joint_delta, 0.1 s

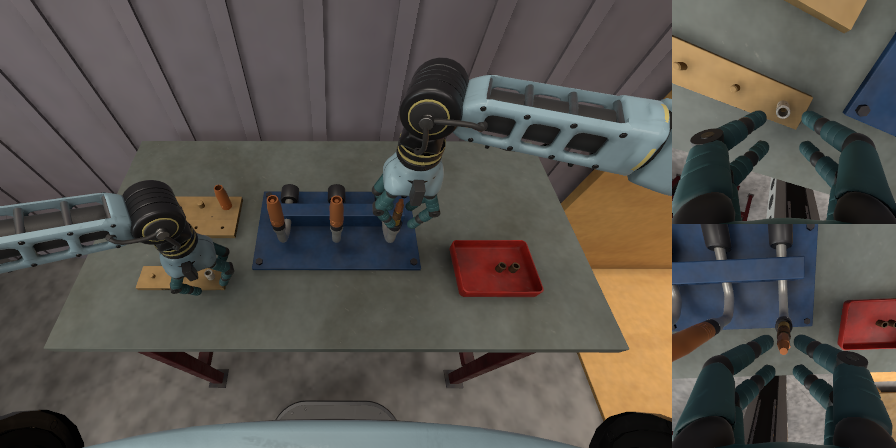R joints 87 38 -91 108 -93 88 -19, 438 -109 184, 0 0 -100, -3 -100 0, 20, tips 18 -18 131, 19 18 131, -19 17 131, -19 -18 131. L joints 75 65 -104 118 -110 69 -10, 378 252 50, 0 0 -100, 39 -92 0, 35, tips 19 25 131, 19 -25 131, -19 -24 131, -19 25 131. Torso joints 794. Base. Head 0 57. Camera 124 1 631, 55 0 -84, 0 -100 0

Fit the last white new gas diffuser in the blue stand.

R491476510480494506893501t500500500i500500500m500500500r500500500 Lt500500500i500500500m500500500r500500500 B500500500
